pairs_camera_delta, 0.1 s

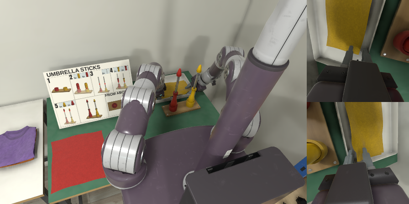R 220 -73 1292, -48 38 79, -26 -92 29, 29. L 28 -35 1245, 3 42 91, 29 87 -41, 30. Base. Camera 1680, 5 -68 -74

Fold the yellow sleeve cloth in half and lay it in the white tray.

R: position x=+0 y=-11 z=-7 rotation rx=-0.5 ry=-0.3 rz=-0.5 grip=+1 | L: position x=+0 y=-11 z=-7 rotation rx=-0.1 ry=-0.4 rz=-0.3 | base forward=+0 left=+0 turn_left=+0.0
